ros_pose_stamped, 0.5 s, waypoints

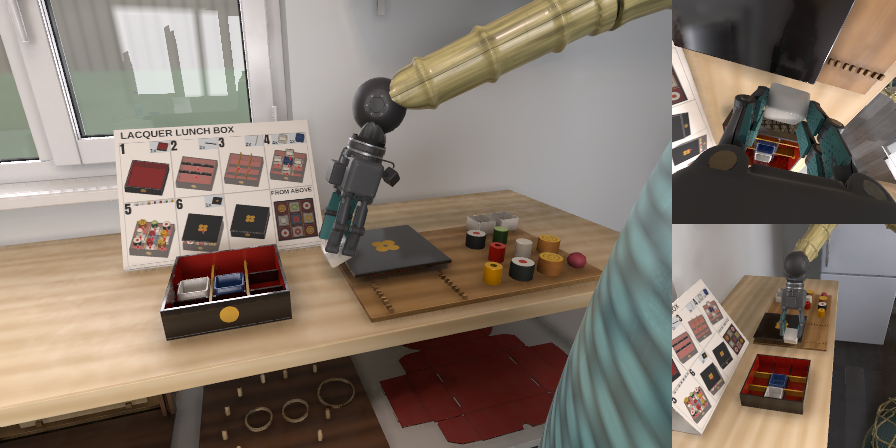R 636 167 93, -3 31 -95, -99 -11 -1, 48. Base. Camera 29 233 356, 93 -10 -36, -11 -99 -3
pose: {position: {x: 0.6359, y: 0.1667, z: 0.0932}, orientation: {x: -0.736, y: 0.658, z: 0.117, w: 0.109}}
gripper: {position: 0.0485}
base: {forward: 0.0000, left: 0.0000, turn_left: 0.000}

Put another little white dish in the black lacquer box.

pose: {position: {x: 0.5937, y: 0.1095, z: 0.0894}, orientation: {x: -0.749, y: 0.650, z: -0.096, w: -0.086}}
gripper: {position: 0.0428}
